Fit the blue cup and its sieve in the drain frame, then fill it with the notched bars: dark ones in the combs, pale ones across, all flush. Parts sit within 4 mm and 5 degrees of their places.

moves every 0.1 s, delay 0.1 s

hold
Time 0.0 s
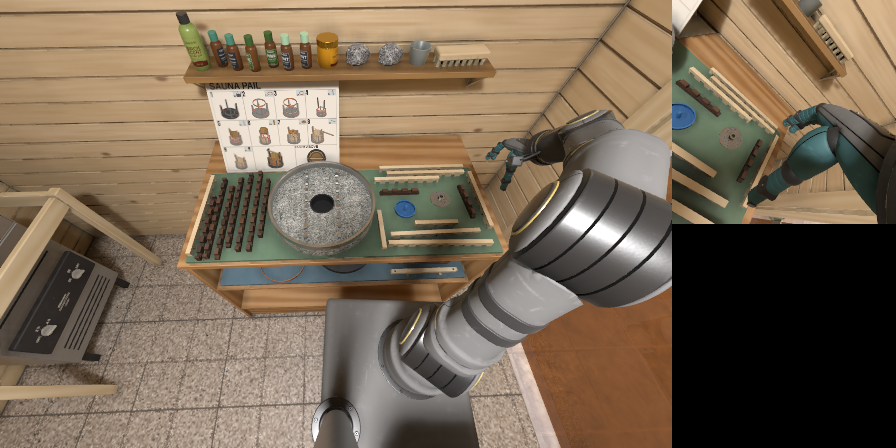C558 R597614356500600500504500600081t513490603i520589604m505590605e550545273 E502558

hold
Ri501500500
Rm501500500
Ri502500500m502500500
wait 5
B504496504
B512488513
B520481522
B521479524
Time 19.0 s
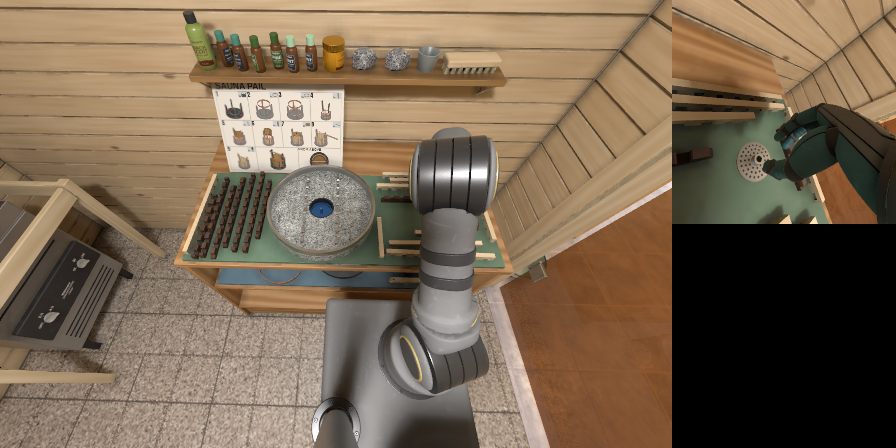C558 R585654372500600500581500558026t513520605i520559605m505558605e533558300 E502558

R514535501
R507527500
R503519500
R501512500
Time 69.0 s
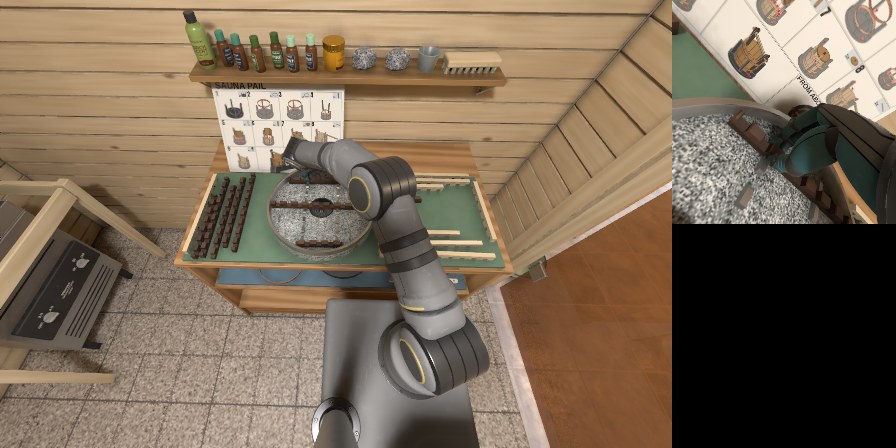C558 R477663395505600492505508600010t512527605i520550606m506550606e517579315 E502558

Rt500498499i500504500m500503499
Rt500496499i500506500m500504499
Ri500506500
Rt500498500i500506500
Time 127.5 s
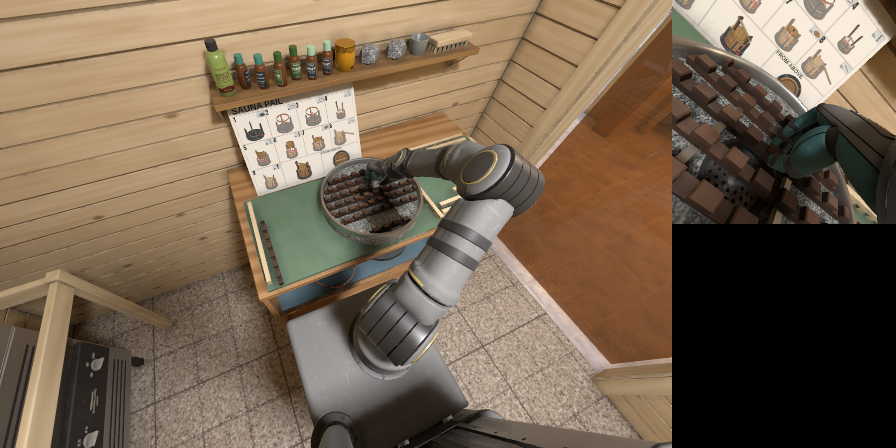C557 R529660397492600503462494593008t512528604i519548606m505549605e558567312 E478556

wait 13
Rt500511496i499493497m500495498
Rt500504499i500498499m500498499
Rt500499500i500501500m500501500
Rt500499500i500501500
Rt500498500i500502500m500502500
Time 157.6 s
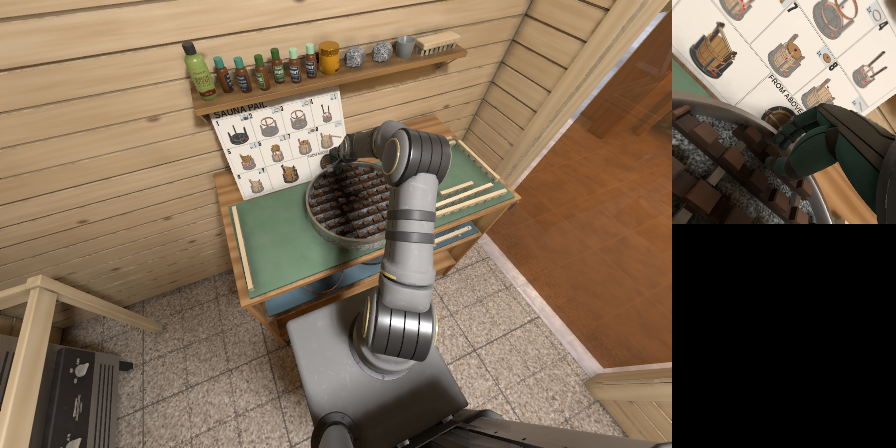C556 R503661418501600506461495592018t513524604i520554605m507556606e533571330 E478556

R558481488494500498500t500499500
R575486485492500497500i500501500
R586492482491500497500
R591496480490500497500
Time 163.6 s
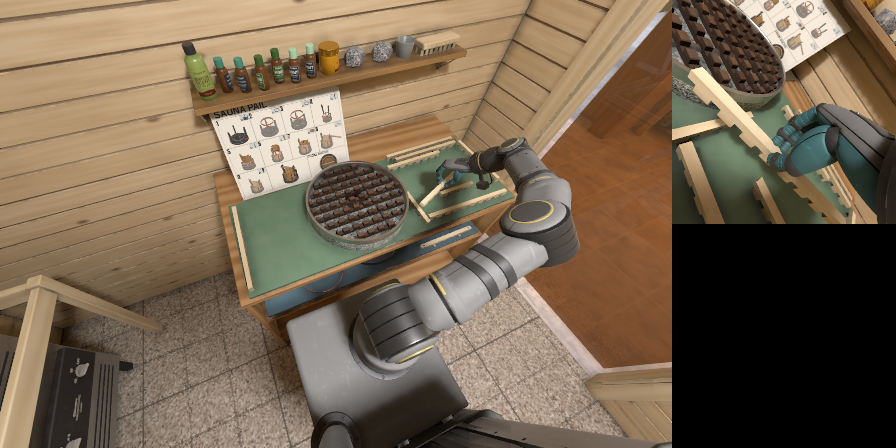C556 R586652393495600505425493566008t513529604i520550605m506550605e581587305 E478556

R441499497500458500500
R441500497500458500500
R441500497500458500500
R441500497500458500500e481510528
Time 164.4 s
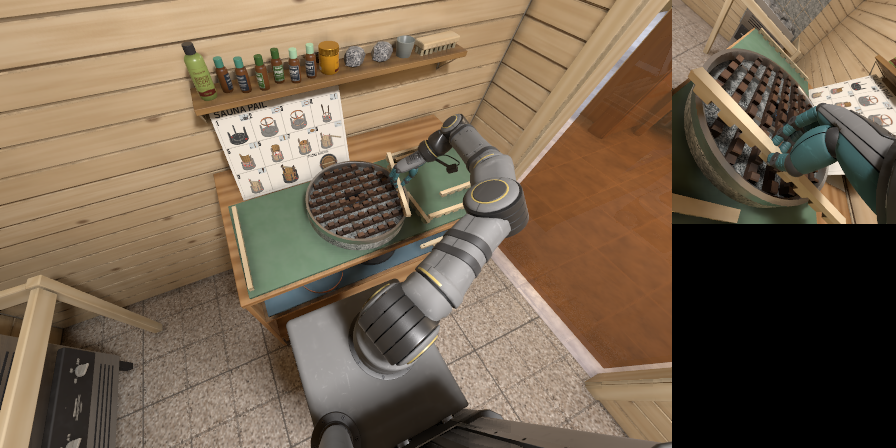C556 R550652391493600501401493486008t513529604i520550605m506550605e572591321 E478556

R459504497500479500500
R470505498500486500500
R482505499
R491504500500496500500
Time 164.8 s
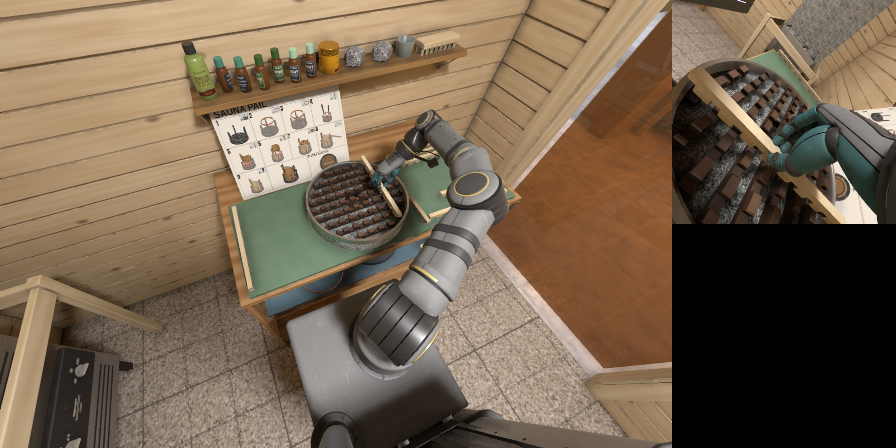C556 R538653391493600499407493464008t513529604i520550605m506550605e566592326 E478556

hold
hold
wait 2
R500502499502500500500
R500504498503499501500
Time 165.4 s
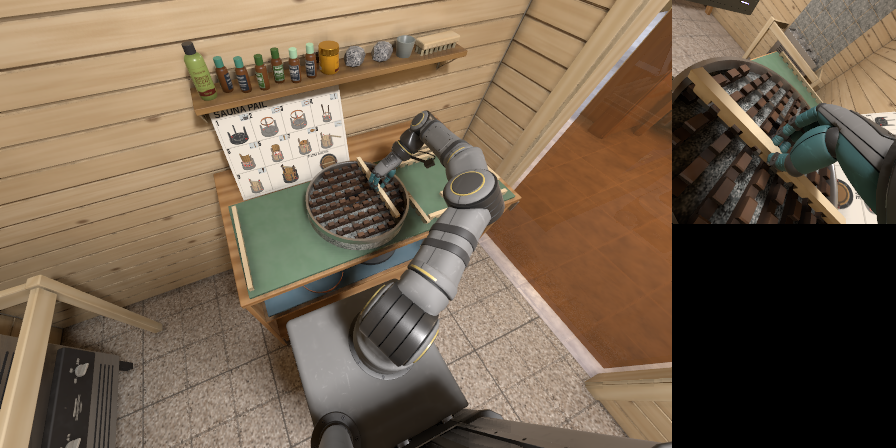C556 R537654391493600499408493462008t513529604i520550605m506550605e565593327 E478556

R500506498
R500507499
R500509500501500500500
R500511500
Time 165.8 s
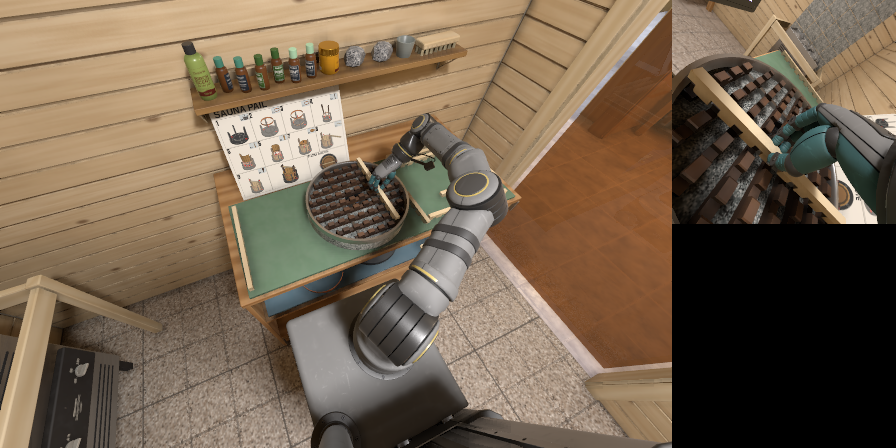C556 R537656390492600502408494461008t513529604i520550605m506550605e566593327 E478556

R500511500
R500509500
R500507500t500515495i499493498m499492496
R500506500
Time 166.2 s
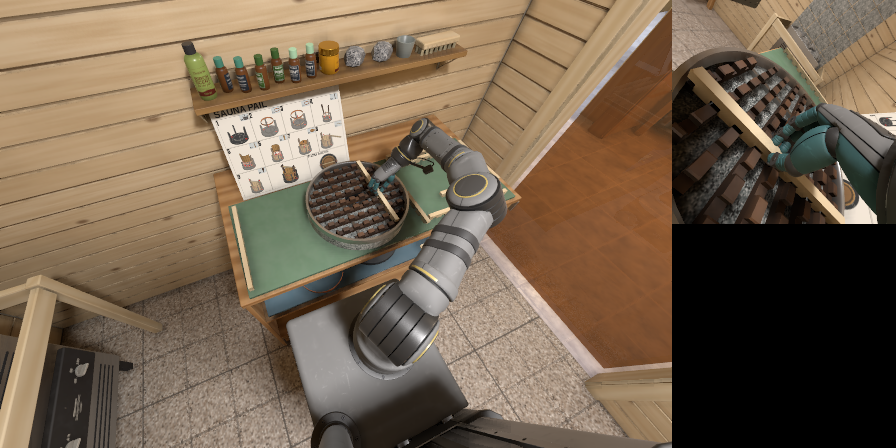C556 R537659390493600502408494461008t513529604i520550605m506550605e567594327 E478556

hold
hold
hold
hold
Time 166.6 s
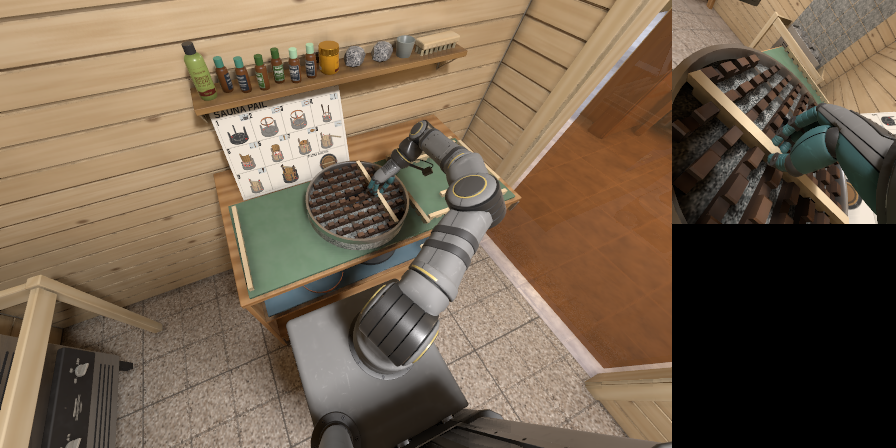C556 R537660390493600502408494462008t513529604i520550605m506550605e567595327 E478556

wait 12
R500500500
hold
hold
hold
Rt501510497i499496499m499495498
Rt500502500i500499500m500499500
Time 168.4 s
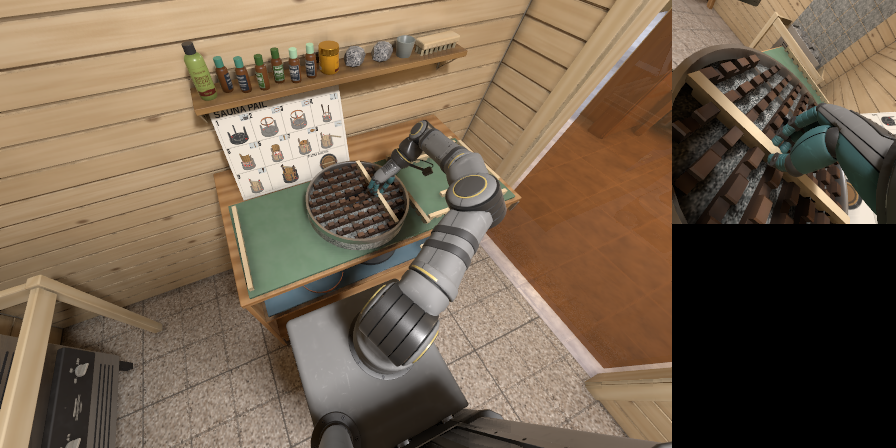C556 R537660390493600502408494462008t513529604i520549605m506549605e567595327 E478556

Rt500499500i500501500m500501500
R499501501t500499500i500502500m500502500
Rt500499500i500503500m500502500
Rt500498500i500503500m500503500
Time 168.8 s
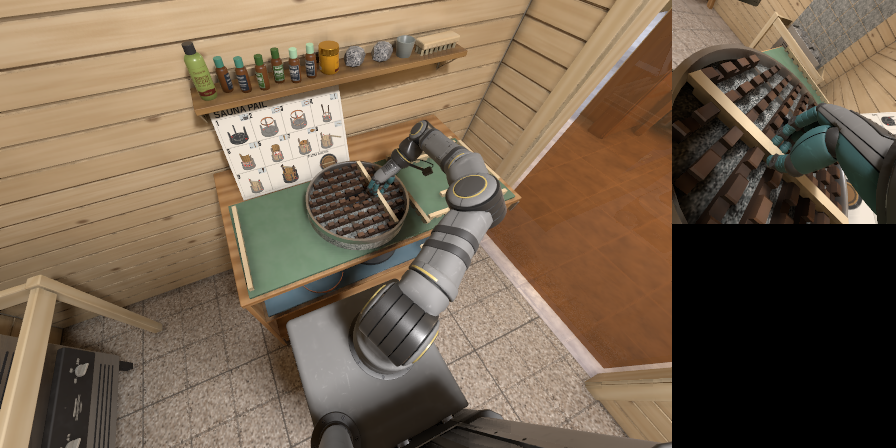C556 R537660390493600502408494462012t513527605i520550605m505551605e567595327 E478556

Rt500497499i500505500m500503500
hold
Ri500505501
Rt500499500
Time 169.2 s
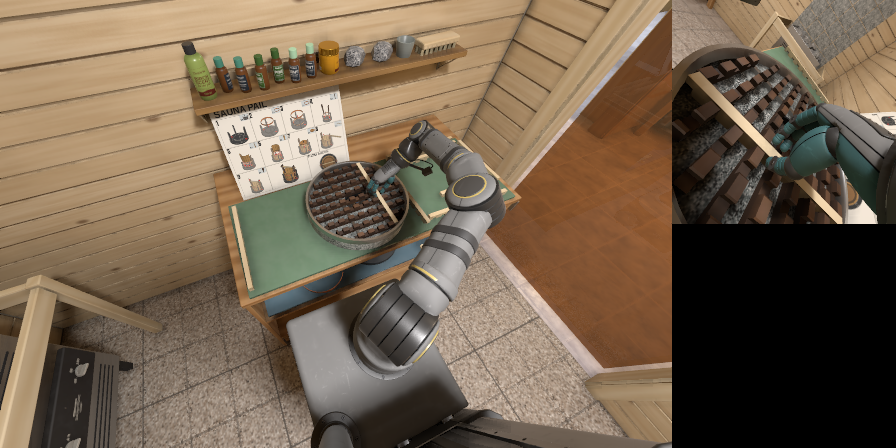C556 R537660390493600502408494461017t512524604i520554605m505554605e567595327 E478556

R500500500
hold
R500499500i501502500
R500498500
R500495500
R503491499i500499500m500501500
R512487497
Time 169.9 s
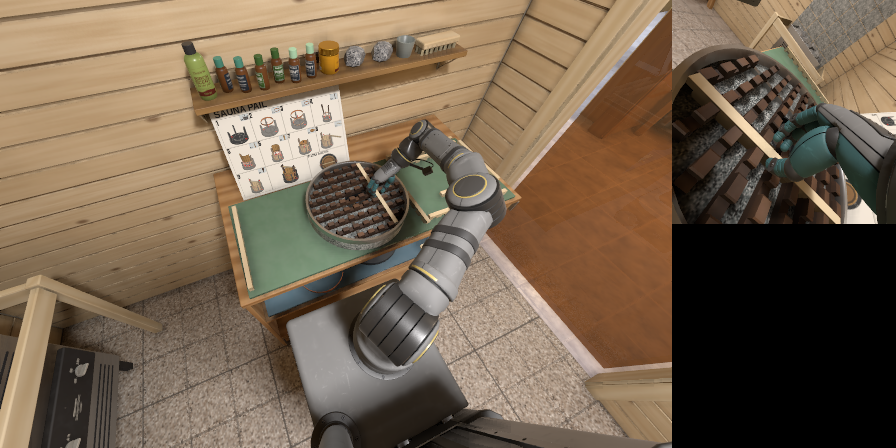C556 R537660390493600502408494461020t512523604i521557605m505554605e567594327 E478556

R530485492499500500500
R550486487498500500500
R569491482497500500500
R577499479496501499500
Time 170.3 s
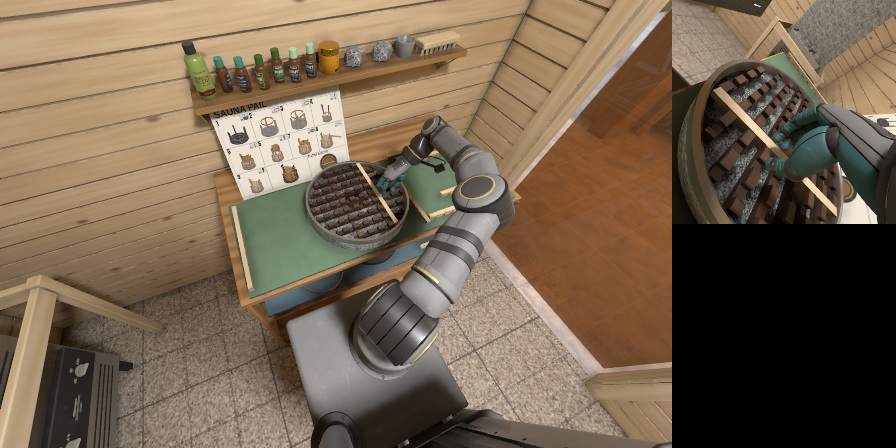C556 R546656388493600501408494462020t512523604i520556605m505555605e569593325 E478556

R573510480
R561519483497500499500
R542525488
R525526493
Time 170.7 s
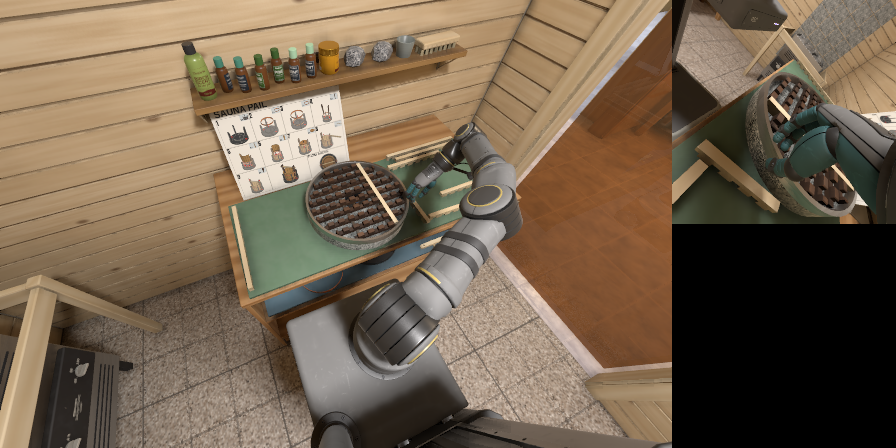C556 R568658382493600498408493462020t512523604i520556605m505555605e573596322 E478556

R512522496
R505516499
hold
R500504500
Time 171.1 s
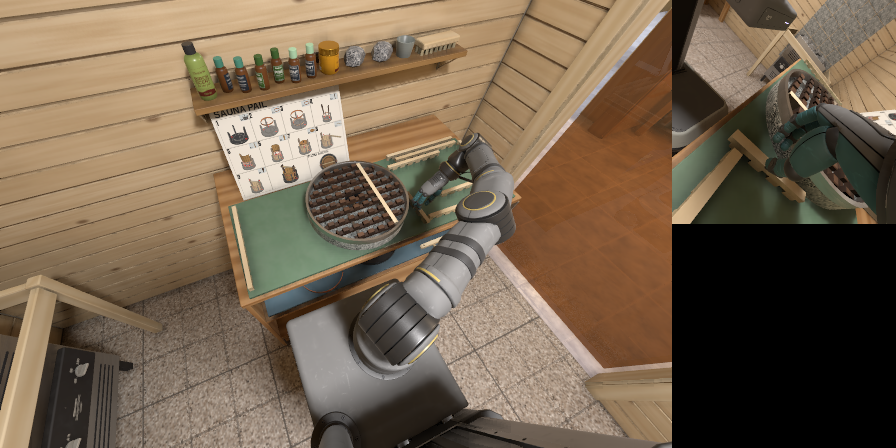C556 R573665380493600498408493462020t512523604i520556605m505555605e573602323 E478556

hold
hold
hold
R500504501499501500500
R500507502
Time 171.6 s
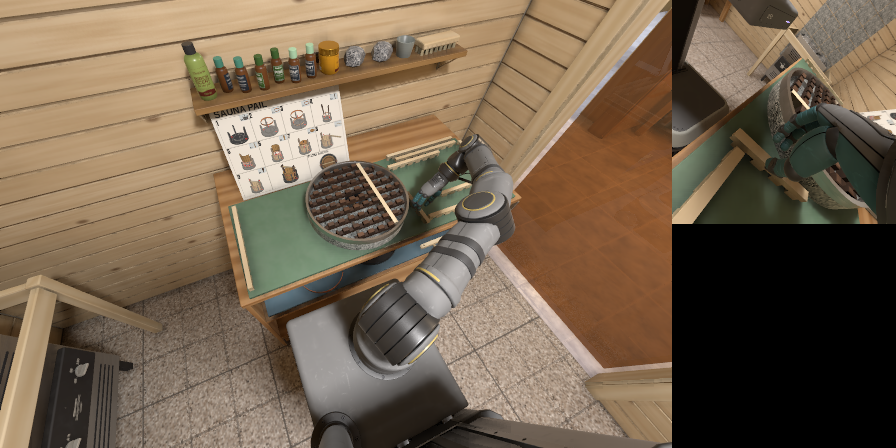C556 R573665380493600498408493462020t512523604i520556605m505555605e573602323 E478556

R500512502
R500513501
R500513500
R500511500
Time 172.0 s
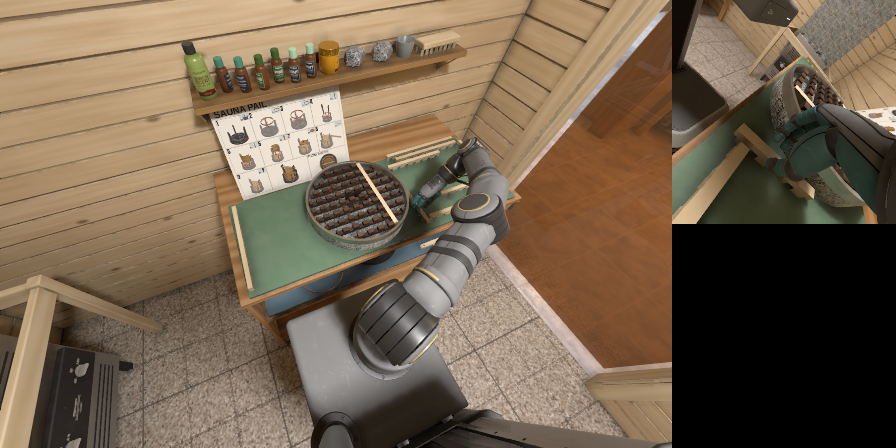C556 R573669381493600497407492463020t512523604i520556605m505555605e572604324 E478556

hold
hold
hold
hold
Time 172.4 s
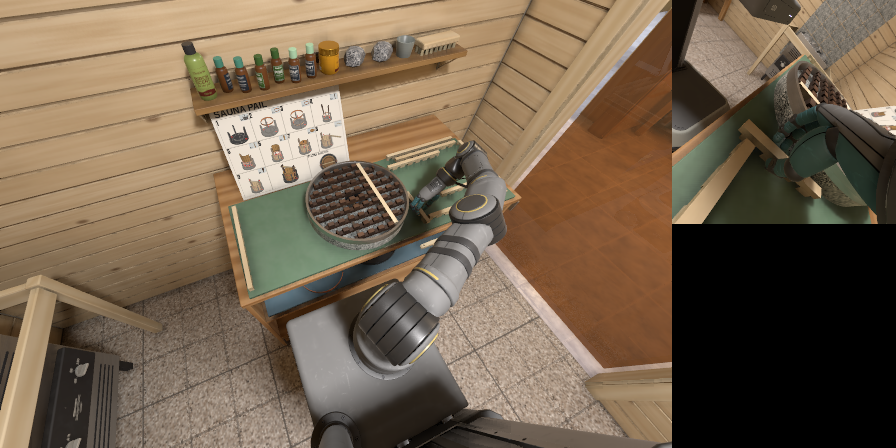C556 R573671381493600497407493463020t512523604i520556605m505555605e572606324 E478556

Rt500502500i500498500m500497500
Rt500504500i500495500m500495500
Rt500504500m500495500
Rt500504500i500495500m500495500
Rt500504500i500495500m500494500
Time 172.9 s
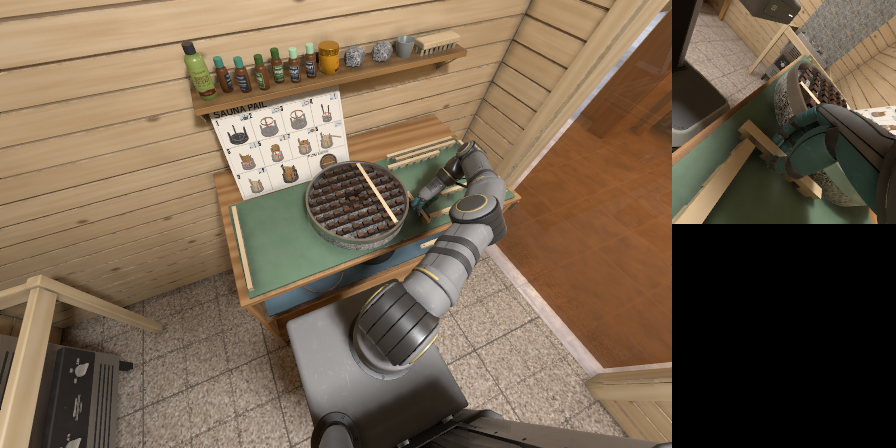C556 R573671381493600497407493463012t512526604i520551605m505551606e572606324 E478556

Rt500499500i500495500m500499499
Rt501503499i499499499m500498498
Rt501510497i499497498m500496497
Rt502517494i498495497m499493497
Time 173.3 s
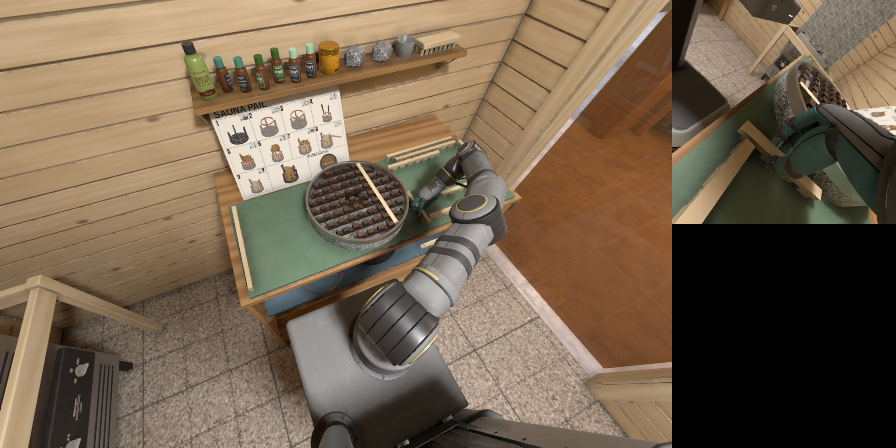C556 R573671381493600497407493463011t513526605i520549605m505549605e572606324 E478556

Rt502517494i498493498m499493497
hold
Rt501514495m500492497
Ri499492497
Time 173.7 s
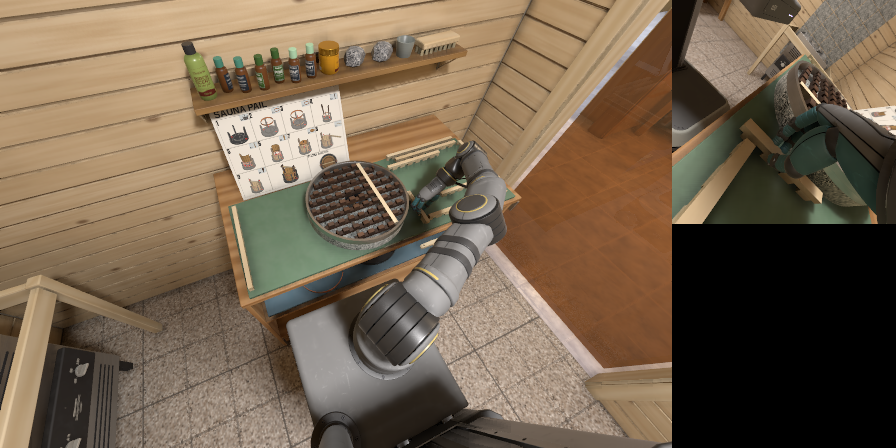C556 R573671381493600497407493463008t513529604i519550605m505549605e572606324 E478556

hold
hold
hold
R499498500
R499495500
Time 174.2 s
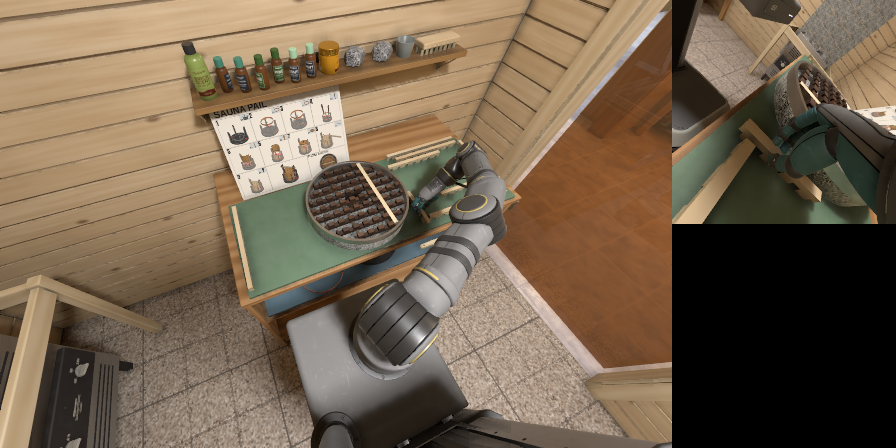C556 R573671381493600497407493463008t513528604i520549605m506549605e572606324 E478556

R500489500
R499477500
R498464500
R490452499
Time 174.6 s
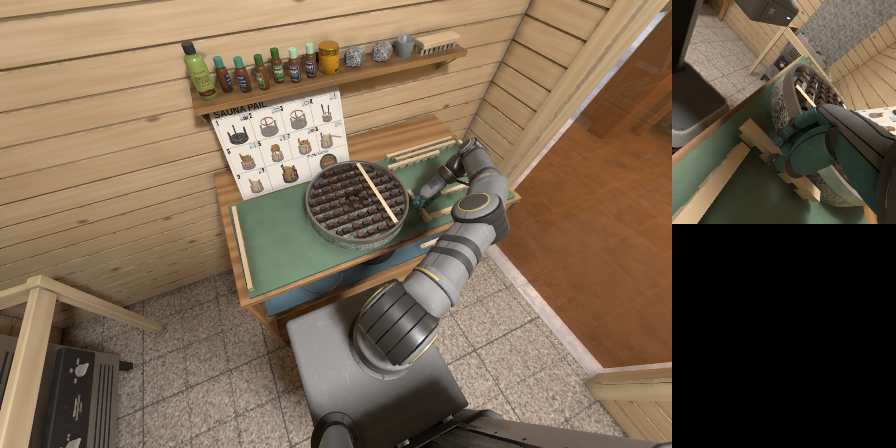C556 R573667381493600497407493463008t513528604i520549605m506549605e572604324 E478556

R479447498e504465487
R460455496
R441467494
R425482491
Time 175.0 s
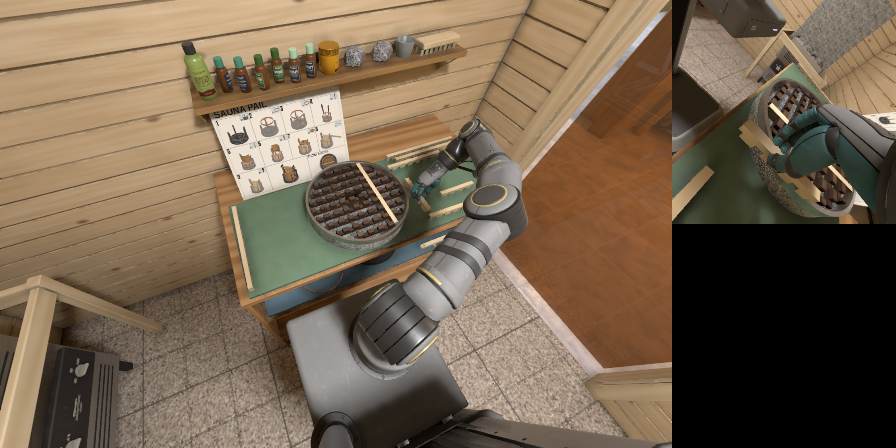C556 R566653380494600497407493463008t513528604i520549605m506549605e573594321 E478556

R416491490
R413497489501500501500
R411499489
R411500489e487485503
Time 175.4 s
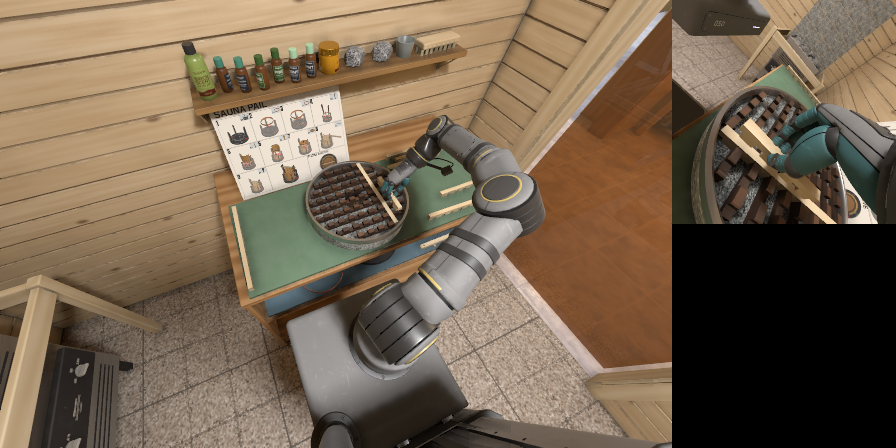C556 R541650378494600497407493463008t513528604i520549605m506549605e572584317 E478556

R411500489
R413501489
R416502490t500515495i499493498m499493497
R423504491
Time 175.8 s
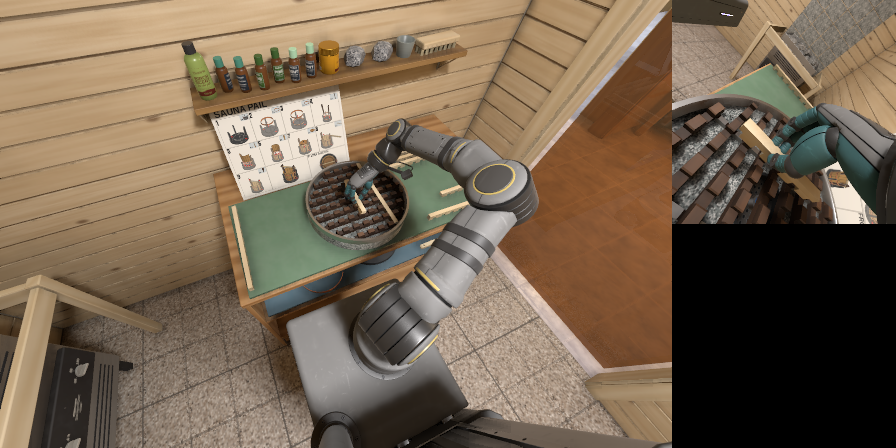C556 R515650375494600498408494462008t513528604i520549605m506549605e567579319 E478556

R433506492
R447509493
R460511495
R475512497
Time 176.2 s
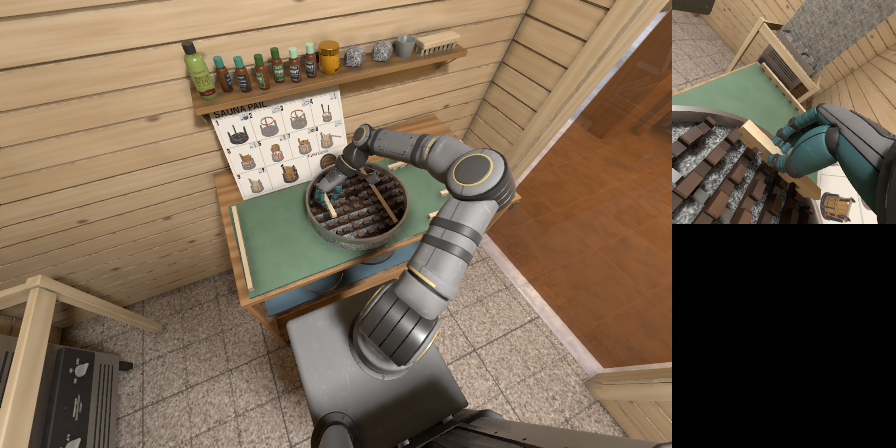C556 R495652372494600498408493462008t512528604i520549605m505549606e560578324 E478556

R486511498
hold
hold
hold
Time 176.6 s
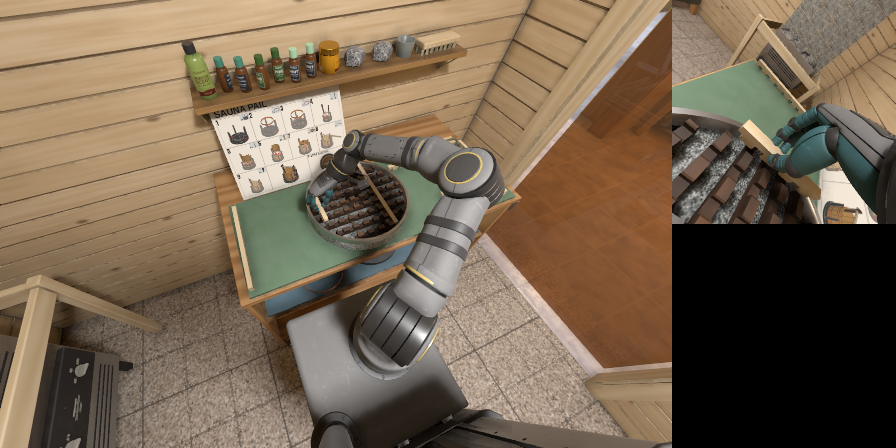C556 R490655371493600498408493463008t512528604i520549605m505549606e558580326 E478556

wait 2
R500501499502501499500
R499503498503501499500
R499504498
R499505499
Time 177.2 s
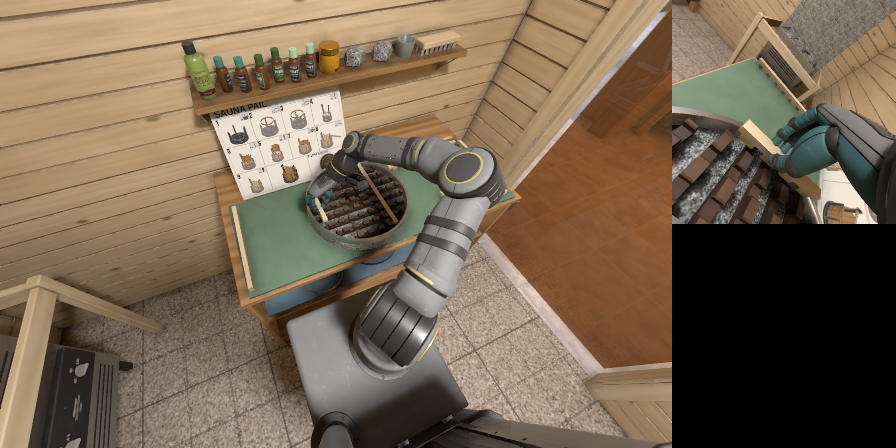C556 R490655371494600499407494463008t512528604i520549605m505549606e558579326 E478556

R500507500
R500509500
R500510500
R500509500
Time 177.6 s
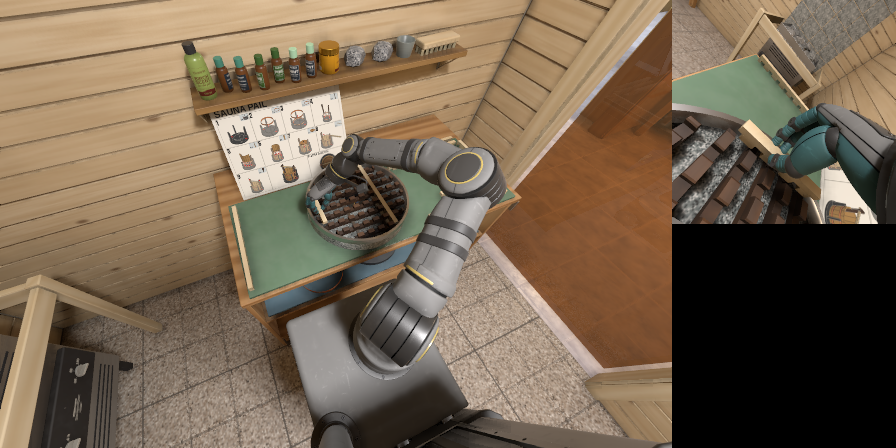C556 R489657371494600501407495463008t512528604i520549605m505549606e558580326 E478556

R500508500
R500506500500500499500
R500504500
hold
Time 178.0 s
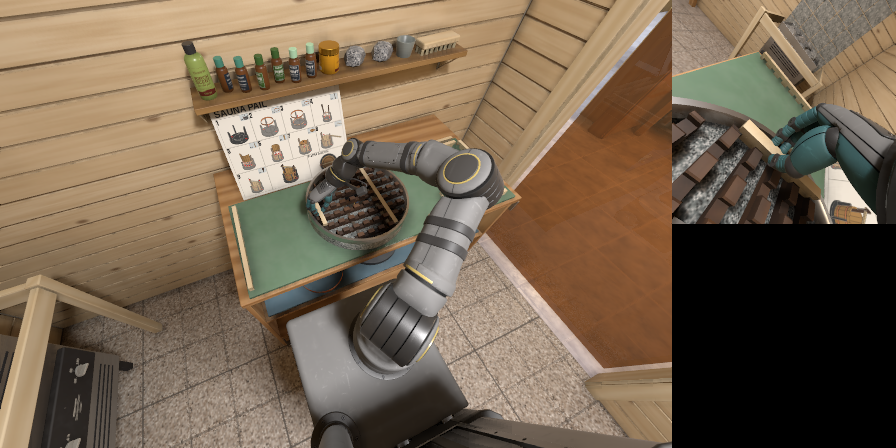C556 R489660371494600501407495463008t512528604i520549605m505549606e558581327 E478556

hold
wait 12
Rt501513496
Rt501506499i500497499m500497499
Rt500499500i500501500m500501500
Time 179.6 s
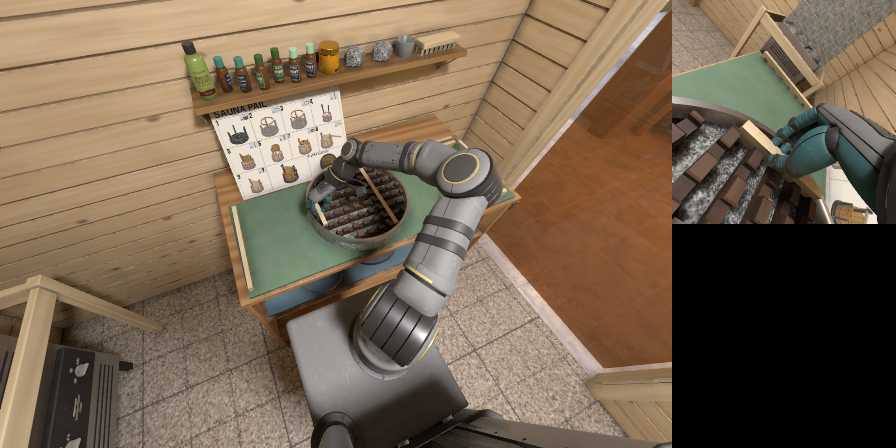C556 R489660371495600500407495463008t512528604i520549605m505549605e558581327 E478556

hold
Rt500499499i500502500m500502500
Rt500499499i500503500m500503500
Rt500497500i500505500m500504500
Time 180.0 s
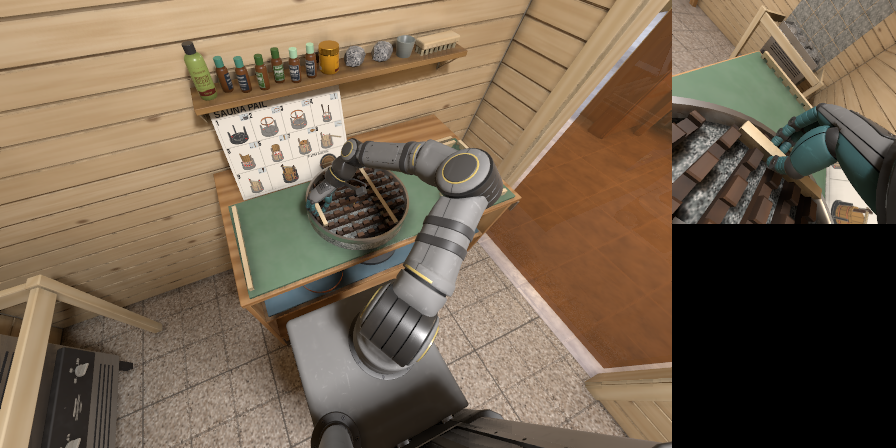C556 R489660371495600500407495463012t512526604i520549605m505550606e558581327 E478556

Rt500497500i500506501
Rt500498500i500506501
Rt500501500i500506501
R500500501t500501500
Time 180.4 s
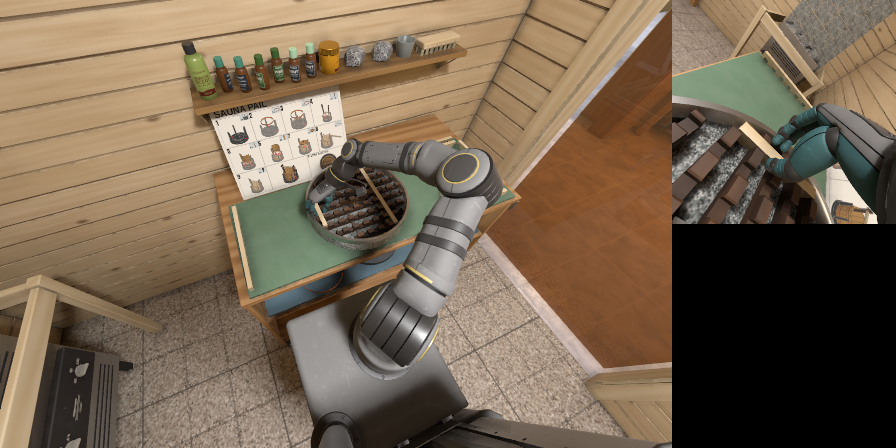C556 R489660371495600500407495463018t512523604i520552605m505554606e558581327 E478556

R500499501
R500497501m500501500
R500493500i500499500
R499488499t501500501
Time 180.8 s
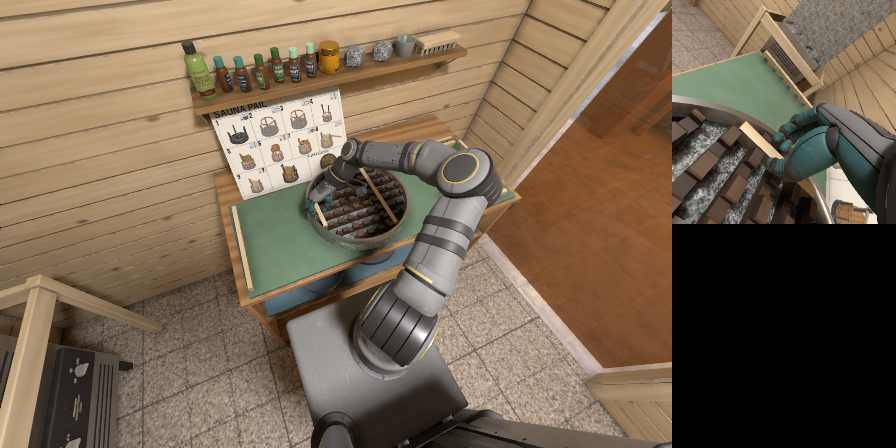C556 R490660371495600500407495463019t512524604i520557606m505554606e558581327 E478556

R486487494i500498500
R467487486
R445491477499501501500
R429494469
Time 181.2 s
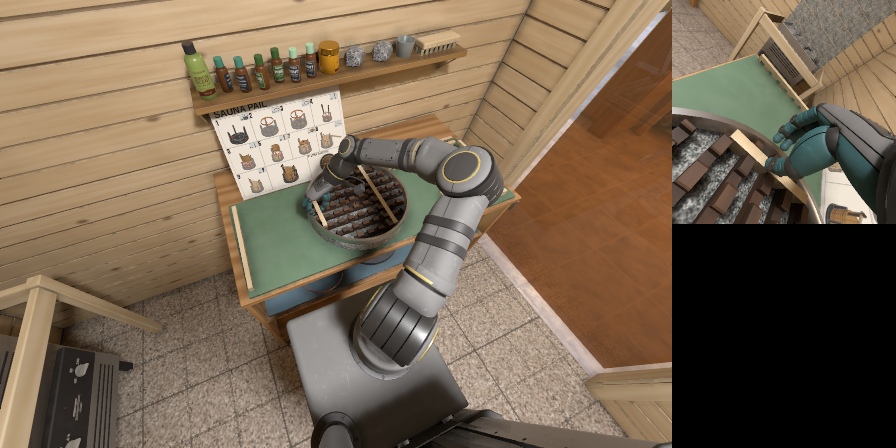C556 R486657370495600501407495463019t513524605i520555606m505555606e556579327 E478556

R420497465
R416498463499501501500
R416500463
R418504464499501501500
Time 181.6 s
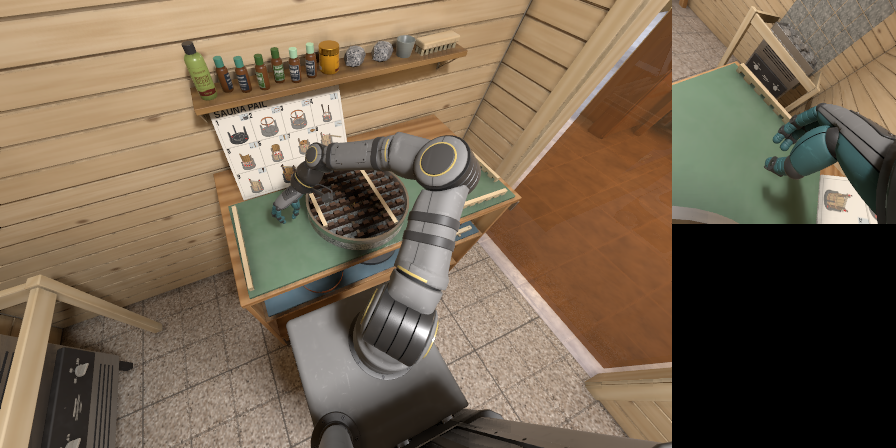C556 R464655360495600500407495464019t513524605i520555606m505555606e546576330 E478556

R425509467
R435515471499500501500
R451519478
R467522485
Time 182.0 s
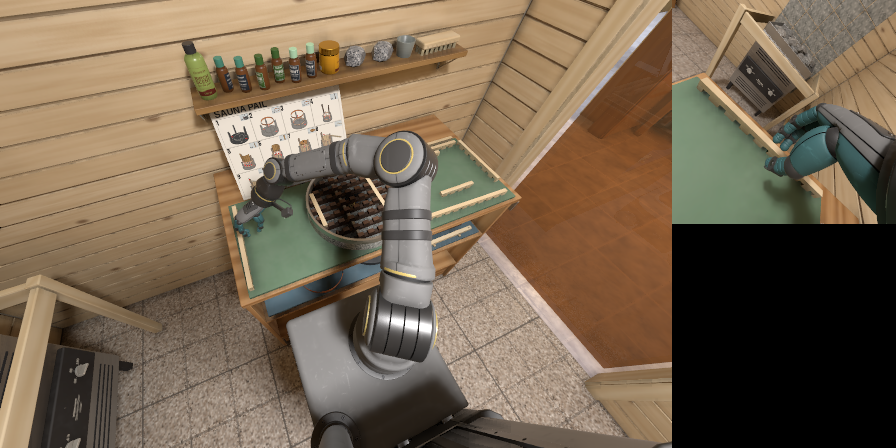C556 R440657350494600498407494465019t513524605i520555606m505555606e530577334 E478556

R481521492
R491517496500501501500
hold
R499505500
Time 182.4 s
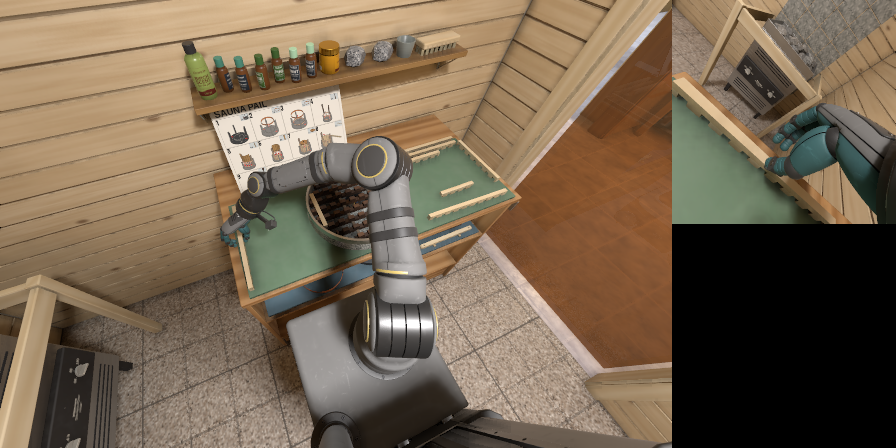C556 R432664346494600498407494465019t513524605i520555606m505555606e522581336 E478556

hold
hold
hold
hold
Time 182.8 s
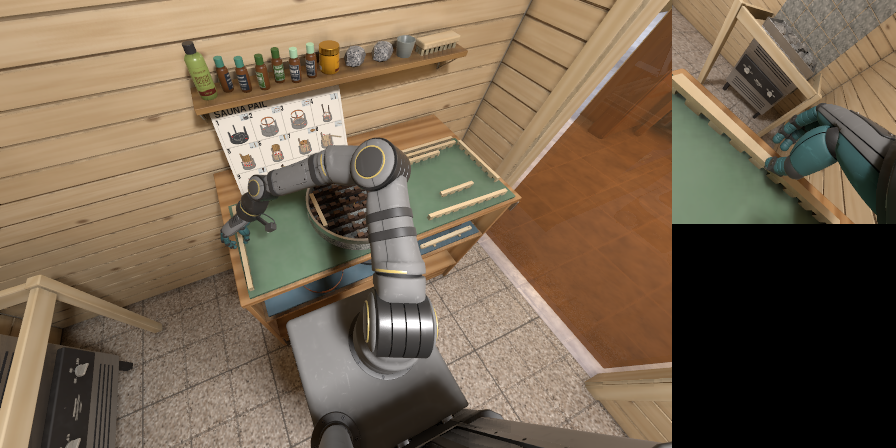C556 R431665346493600498406493465019t513524605i520555606m505555606e522582336 E478556

hold
hold
R502499500
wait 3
R500504499
R499508499499499500500
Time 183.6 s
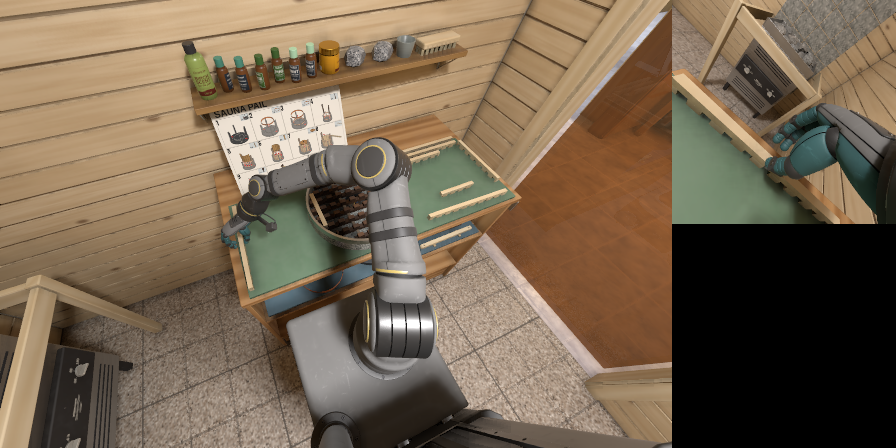C556 R431665346493600498406493465019t513524605i520555606m505555606e522582336 E478556

R499512499
R500514500
R501513500
R501511500
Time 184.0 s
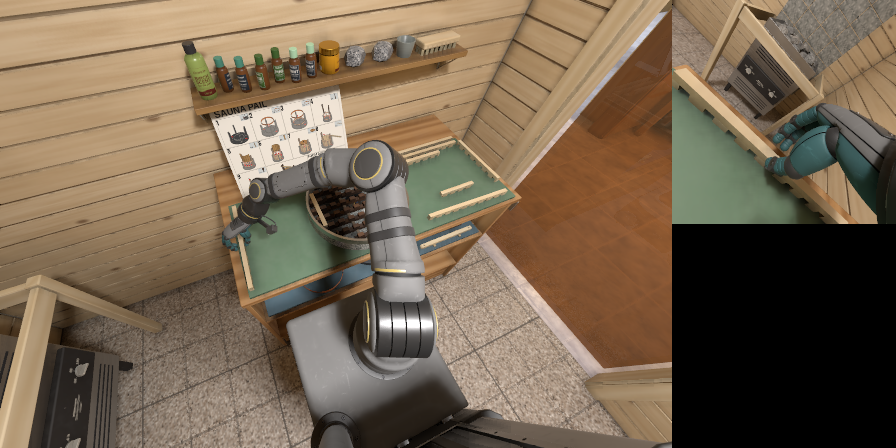C556 R431669346493600497407493465019t513524605i520555606m505555606e522584337 E478556

hold
hold
hold
hold
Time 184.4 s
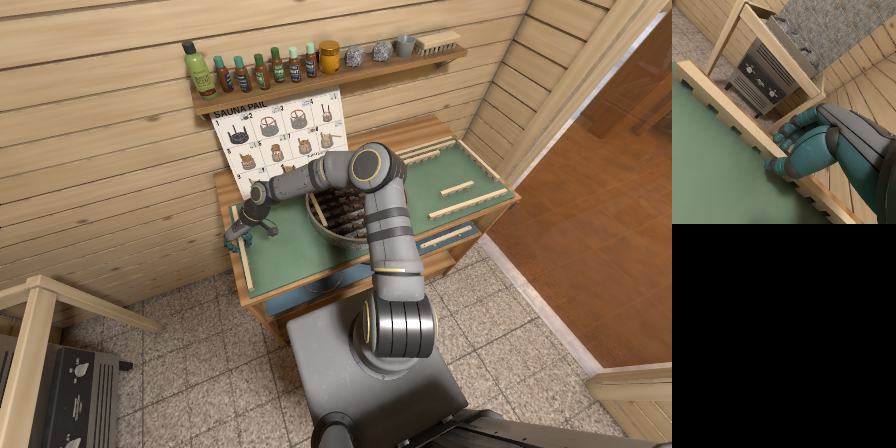C556 R431671346493600497407493465019t513524605i520555606m505555606e521585338 E478556

Rt500504500i500496500m500496500
Rt500506500i500494500m500494500
Rt500506500i500494500m500494500
Rt500506499i500494499m500494499
Ri500497499m500498499
